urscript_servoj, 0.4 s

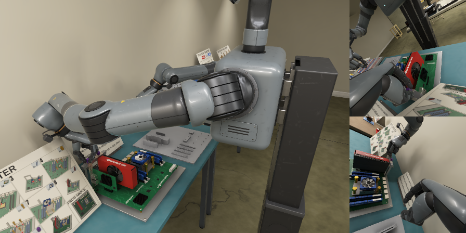R joints 27 71 -39 124 63 -53 12, 533 -185 209, 0 0 -100, 74 67 0, 7, tips 16 30 124, 25 63 125, 6 44 74, -13 40 67. L joints 67 37 -64 55 112 -94 -108, 595 166 151, 1 0 -100, 73 69 0, 3, tips 18 -37 123, 24 -57 124, 6 -56 125, -13 -42 57. Torso joints 778. Base. Camera -32 741 702, 37 -83 -43, -91 -41 0
servoj([0.4727, 1.2328, -0.6786, 2.1562, 1.0978, -0.9166, 0.2165]) # right
rq_move(236) # right
set_thumb([0.016, 0.030, 0.124]) # right
set_index([0.025, 0.063, 0.125]) # right
set_middle([0.006, 0.044, 0.074]) # right
set_ring([-0.013, 0.040, 0.067]) # right
servoj([1.1619, 0.6479, -1.1156, 0.9686, 1.9568, -1.6392, -1.8918]) # left
rq_move(248) # left
set_thumb([0.018, -0.037, 0.123]) # left
set_index([0.024, -0.057, 0.124]) # left
set_middle([0.006, -0.056, 0.125]) # left
set_ring([-0.013, -0.042, 0.057]) # left
set_torso([0.778])
set_base([0.000, 0.000, 0.0000])

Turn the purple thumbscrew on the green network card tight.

servoj([0.4711, 1.2336, -0.6781, 2.1586, 1.0969, -0.9159, 0.2180]) # right
rq_move(235) # right
set_thumb([0.016, 0.029, 0.124]) # right
set_index([0.025, 0.062, 0.125]) # right
set_middle([0.006, 0.044, 0.075]) # right
set_ring([-0.013, 0.041, 0.066]) # right
servoj([1.2688, 0.4068, -1.2101, 0.7059, 1.7537, -1.9270, -2.5037]) # left
rq_move(255) # left
set_thumb([0.018, -0.051, 0.118]) # left
set_index([0.023, -0.049, 0.121]) # left
set_middle([0.006, -0.048, 0.121]) # left
set_ring([-0.013, -0.042, 0.056]) # left
set_base([0.000, 0.000, 0.0001])
